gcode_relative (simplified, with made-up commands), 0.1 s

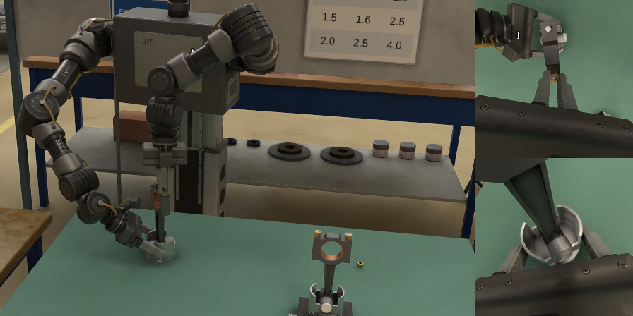R 452 97 33, -35 74 -57, 90 43 0, 80. L 475 125 220, 0 0 -100, -43 90 0, 13. Camera 1977 725 969, -89 -24 -38, -28 96 4

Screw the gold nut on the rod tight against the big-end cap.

T1 G91 G1 X0.0 Y0.0 Z0.0 A0.0 B0.0 C0.0 S66.2
T2 G91 G1 X0.0 Y0.0 Z0.0 A0.0 B0.0 C4.3 S27.7
